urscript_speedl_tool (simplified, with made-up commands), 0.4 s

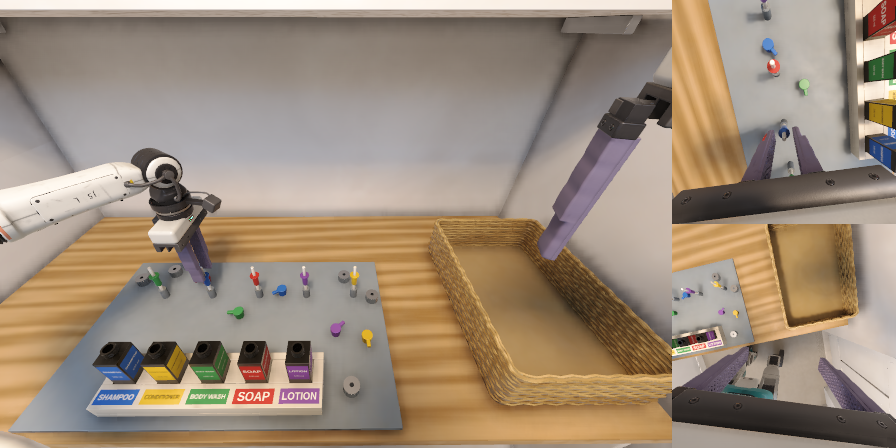R 277 170 169, 0 100 0, 94 0 -34, 128. L -315 457 422, -1 100 0, 0 0 -100, 32. Base. Head 20 37. Camera 563, 0 60 80, 100 0 0

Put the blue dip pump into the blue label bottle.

right: speedl(in_tool([0.000, 0.000, 0.000, 0.00, 0.00, 0.00]), a=5)
right: rq_move(0)
left: speedl(in_tool([0.000, 0.000, 0.000, 0.00, 0.00, 0.00]), a=5)
left: rq_move(255)
set_base([0.000, 0.000, 0.000])
set_head([0.00, 0.00])
